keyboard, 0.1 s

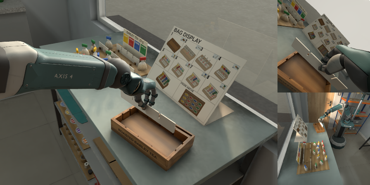R 46 482 618, 12 99 10, 67 -16 73, 0, tips 15 39 124, 21 54 125, 4 53 125. Base. Camera 642, 3 57 82, 100 -5 0

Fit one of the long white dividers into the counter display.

> d3 f10 s3 k1 q1
